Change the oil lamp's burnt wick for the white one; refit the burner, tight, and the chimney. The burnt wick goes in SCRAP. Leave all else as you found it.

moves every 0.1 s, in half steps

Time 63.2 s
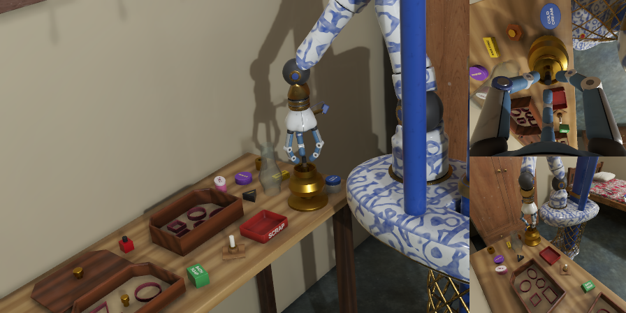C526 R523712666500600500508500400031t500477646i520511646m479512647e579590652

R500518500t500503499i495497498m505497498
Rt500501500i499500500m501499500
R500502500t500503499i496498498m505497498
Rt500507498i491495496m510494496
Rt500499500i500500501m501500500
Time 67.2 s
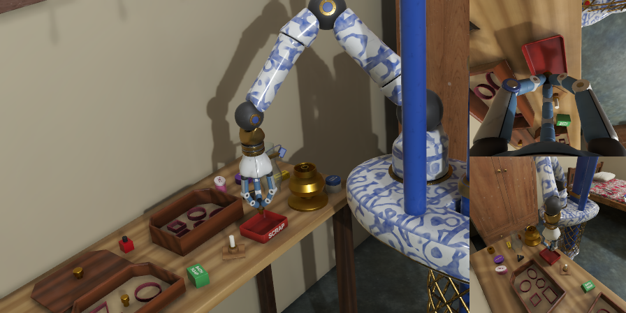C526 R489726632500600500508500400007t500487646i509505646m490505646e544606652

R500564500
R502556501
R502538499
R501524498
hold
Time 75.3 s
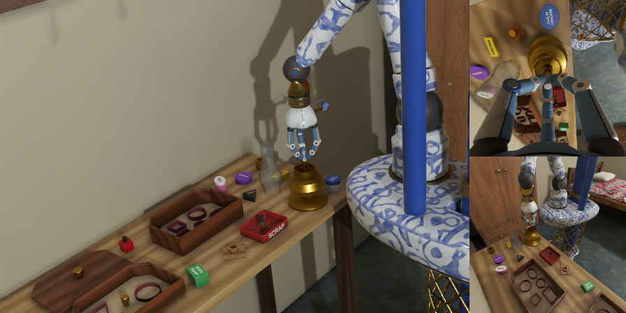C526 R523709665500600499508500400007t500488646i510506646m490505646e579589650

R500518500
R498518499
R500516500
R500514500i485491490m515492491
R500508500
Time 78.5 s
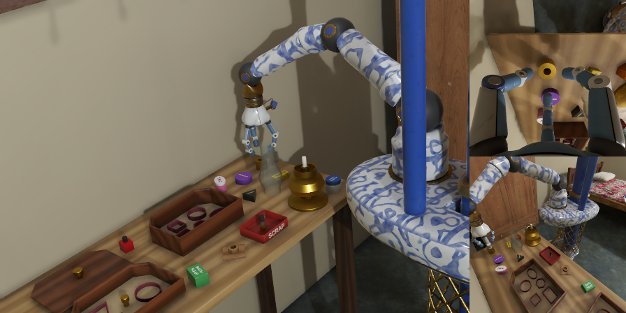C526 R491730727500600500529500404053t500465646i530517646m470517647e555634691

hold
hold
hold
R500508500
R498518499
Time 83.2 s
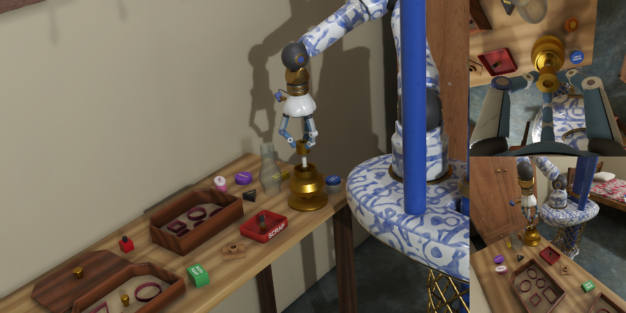C526 R523700665500600500600500508031t500476646i521512646m480511646e597610685

hold
hold
R500510500
R500524500
R500540500
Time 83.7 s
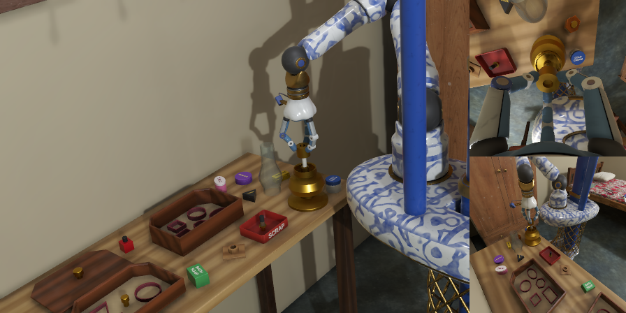C526 R523704665500600500600500508031t500476646i521512646m480511646e596611686

R500548500
R502540501m527485483
R502526501
R500518500
R500514500
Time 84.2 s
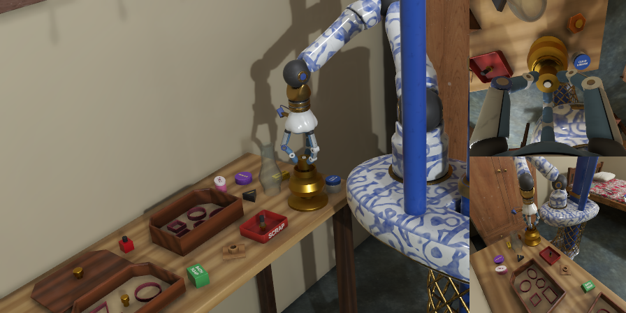C526 R523713666500600499600500508031t500476646i521512646m480512646e593614689

R500508500
hold
hold
R500504500
R500508500
R500508500
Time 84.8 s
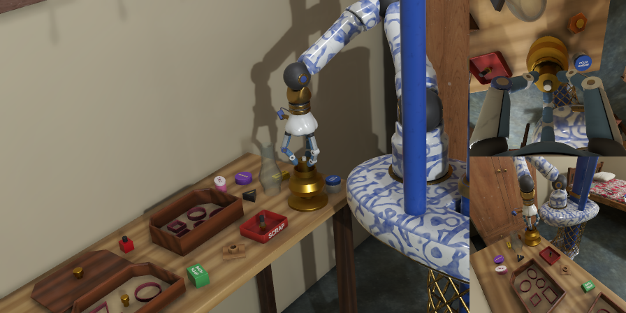C526 R523714666500600500600500508031t500476646i521512646m480512646e592615689

R501506498
R501504498500508500500
R500502500500516500500
R500504500500526500500
R500504500500536500500
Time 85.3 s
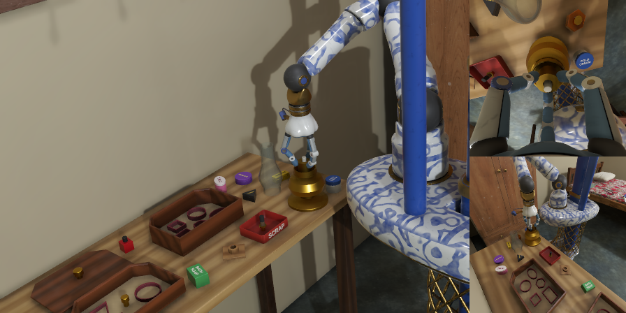C526 R523715666500600500600500497031t500477646i521512646m480512646e591613688

R500504500500540500500
R499506502500542500500
R501506502500556500500
R502506501498570499500
R500506500498586499500
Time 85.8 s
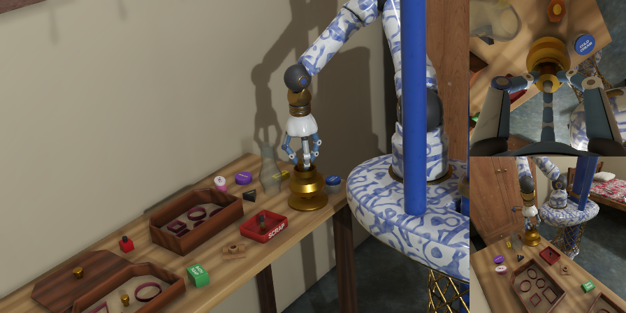C526 R523715666499600500588500452031t500476646i521512645m480512645e589608683

R500506500498600499500e482472466
R500504500501606498500
R502504501498608499500
R502506501498608499500
R502506501498606499500
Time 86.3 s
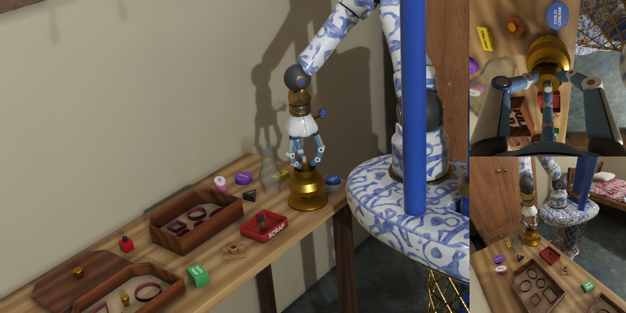C526 R523715666499600500512500401031t500476646i521512645m480512646e585600672

R500504500498606499500
R502504501500606500500
R502506501498608499500
R500506500498608499500e480488474
R500506500498606499500
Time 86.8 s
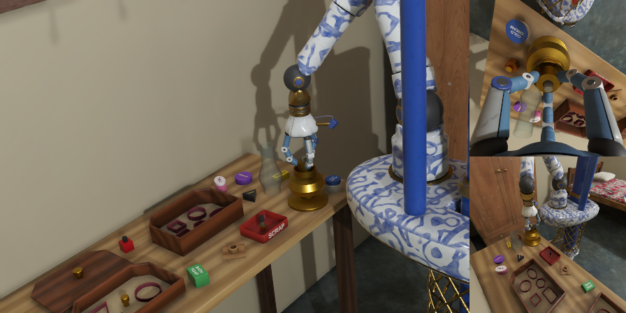C526 R523715666500600500425500434031t500477646i521512645m480512646e579594662

R500506500500606500500
R501504498500608500500t500522489i473485484m526484484
R500504500498608501500
R500506500498606501500
R500506500500606500500
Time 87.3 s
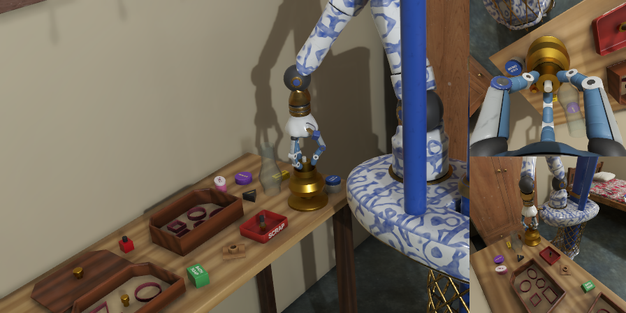C526 R523715666500600500403500525031t500477645i521512645m480512646e575591654

R500504500500606500500
R500504500499608502500
R500506500499608502500
R500506500500606500500e490500491
R500504500498606499500
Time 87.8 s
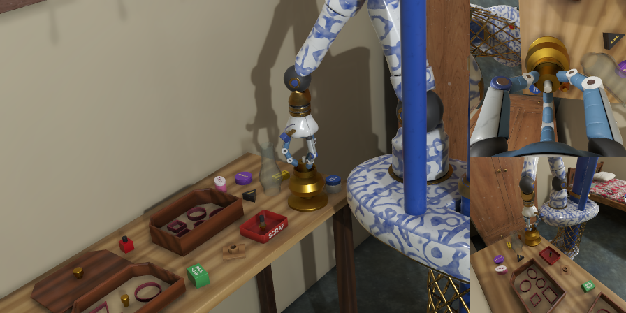C526 R523715666500600500466500594031t500477645i521512645m480512646e572590648

R499504502498608501500
R500506500499608502500
R500506500500606500500
R499504502500606500500
R499504502500606500500
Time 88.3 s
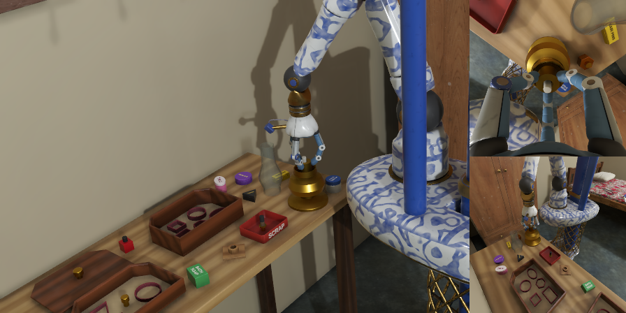C526 R523716665500600500559500581031t500477646i521512645m480512646e570590644

R499506502500594500500
R499506502500580500500
R499504502500564500500
R499504502500546500500
R499504502500526500500
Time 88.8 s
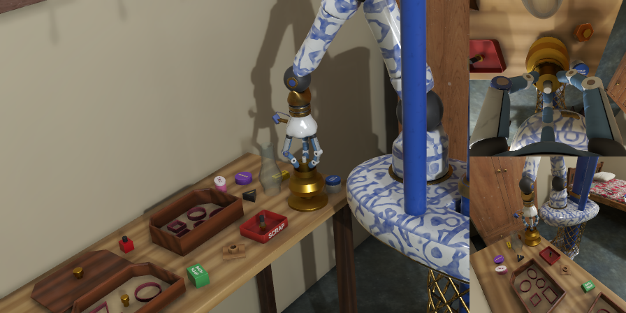C526 R523716665500600500596500527031t500477645i521512645m480512646e568589642

hold
hold
Rt500517492i479489489m520487489
R501500502t500506498i492496497m507495497
R501498502t500499500i501500500m500500501
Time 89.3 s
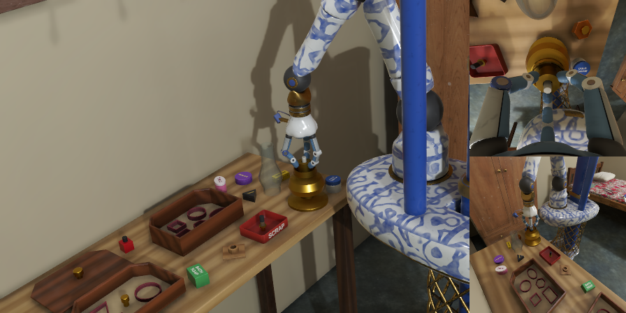C526 R523715666500600500597500523032t500476646i520513646m479512646e568589641

R500498500t500499500i501500500m500501500
R500498500500490500500t500499500i502501500m499501500
R499498502500474500500t500499500i502501500
R499500502500452500500t500495500i505503500m495503500
R500500500500430500500t500492500i506503501m493505500
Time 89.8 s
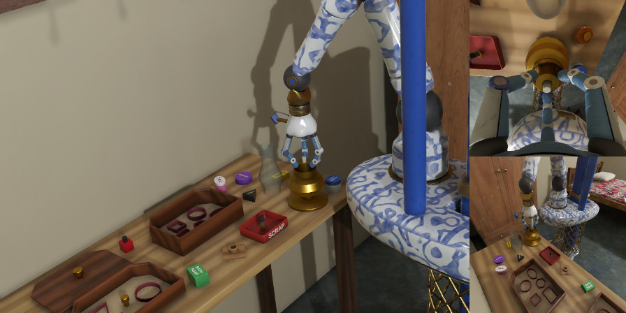C526 R523715666500600500591500541039t500472646i524514646m476513646e569589642

R500500500502410501500
R500500500502398501500m497502500
R501500498500392500500t500499500
R500500500501390498500e511502522
R500500500500390500500i501500500
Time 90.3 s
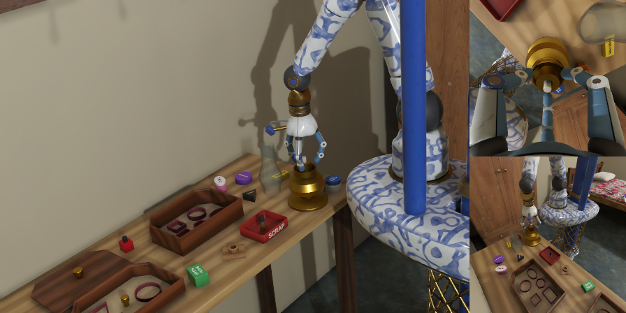C526 R523715666500600500522500598051t500466646i528517647m471517647e571590646

R500500500500390500500
R500500500500390500500
R500500500500390500500
R502500501500392500500
R502500501502392501500
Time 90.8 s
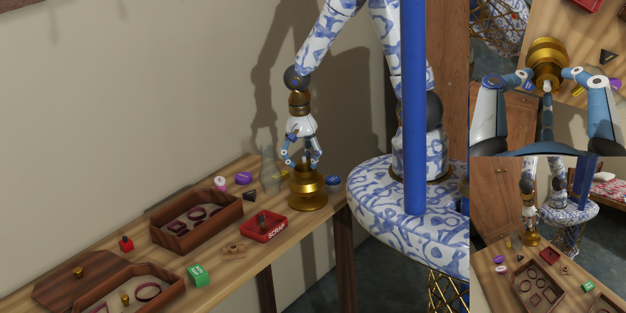C526 R523715666500600500428500570052t500466646i529517647m471517647e574590650

R500500500502390501500
R500500500501390498500
R500500500501390498500e515508531
R500500500500390500500
R500500500500392500500
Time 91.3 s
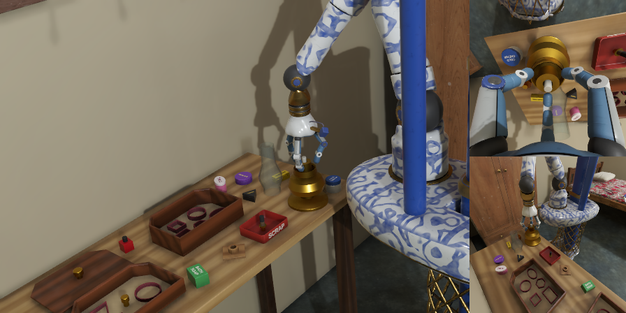C526 R523715666500600500403500475052t500466646i529517647m470517647e577592657

R500500500500394500500
R500500500500404500500
R500498500502418501500
R500498500502438501500
R500500500500456500500
